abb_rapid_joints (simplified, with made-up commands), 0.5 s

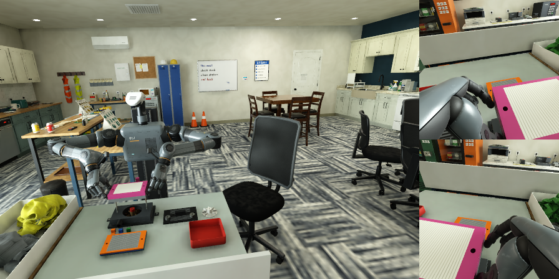R joints 54 82 -56 131 57 -51 94, 565 -127 951, 3 52 -86, 98 -17 -6, 27, tips 15 16 123, 26 76 126, 6 44 75, -13 40 67. L joints 54 71 -54 129 52 -59 95, 565 74 953, 2 -50 -86, -99 -12 5, 27, tips 16 -16 124, 26 -76 125, 6 -44 75, -13 -40 67. Torso joints 560. Base. Camera 1587 236 1491, -95 14 -28, 15 99 -4
T_ROB_R: MoveAbsJ [53.8,81.9,-56.0,130.7,57.3,-50.5,94.4], v10, fine, tool0;
T_ROB_R: g_MoveTo 27.2;
T_ROB_R: Set_thumb [15.3,16.0,123.4];
T_ROB_R: Set_index [26.1,75.6,125.5];
T_ROB_R: Set_middle [5.6,43.8,75.0];
T_ROB_R: Set_ring [-13.1,40.3,67.1];
T_ROB_L: MoveAbsJ [53.8,70.7,-53.9,129.1,52.1,-58.7,94.8], v10, fine, tool0;
T_ROB_L: g_MoveTo 27.4;
T_ROB_L: Set_thumb [16.2,-15.7,123.8];
T_ROB_L: Set_index [26.1,-75.5,124.9];
T_ROB_L: Set_middle [5.6,-43.8,75.1];
T_ROB_L: Set_ring [-13.1,-40.3,66.7];
Set_torso [560.3];
Set_base [0.0,0.0,0.0];

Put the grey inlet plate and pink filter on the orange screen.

T_ROB_R: MoveAbsJ [59.2,73.5,-58.5,119.3,60.7,-50.4,88.8], v150, fine, tool0;
T_ROB_R: g_MoveTo 30.8;
T_ROB_R: Set_thumb [29.4,13.1,123.8];
T_ROB_R: Set_index [26.1,77.5,124.4];
T_ROB_R: Set_middle [5.6,43.1,75.0];
T_ROB_R: Set_ring [-13.1,40.1,67.5];
T_ROB_L: MoveAbsJ [59.0,63.6,-56.0,117.6,55.4,-56.8,89.1], v150, fine, tool0;
T_ROB_L: g_MoveTo 32.3;
T_ROB_L: Set_thumb [24.5,-11.5,124.4];
T_ROB_L: Set_index [26.1,-76.8,125.0];
T_ROB_L: Set_middle [5.6,-43.8,75.4];
T_ROB_L: Set_ring [-13.1,-40.2,67.1];
Set_torso [561.2];
